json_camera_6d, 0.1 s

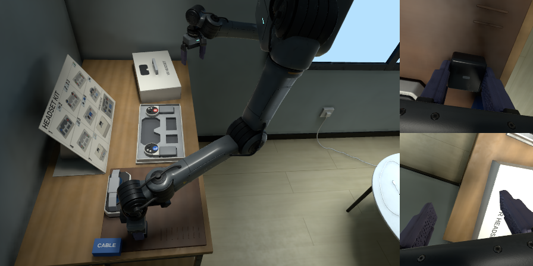R -33 -355 1259, -8 67 73, -80 39 -45, 94. L -194 307 850, -8 67 74, 12 74 -66, 47. Base. Camera 882, 8 -68 -73
{"right": {"position": [-0.033, -0.355, 1.259], "rotation": [0.589, 0.627, -0.510, -0.804, 0.392, -0.447], "gripper": 0.094}, "left": {"position": [-0.194, 0.307, 0.850], "rotation": [0.990, -0.035, 0.138, 0.119, 0.739, -0.663], "gripper": 0.047}, "base": [0.000, 0.000, 0.000]}

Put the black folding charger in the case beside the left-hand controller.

{"right": {"position": [-0.033, -0.355, 1.259], "rotation": [0.589, 0.627, -0.510, -0.804, 0.392, -0.447], "gripper": 0.094}, "left": {"position": [-0.194, 0.302, 0.844], "rotation": [0.990, -0.034, 0.138, 0.118, 0.739, -0.663], "gripper": 0.037}, "base": [0.000, 0.000, 0.000]}
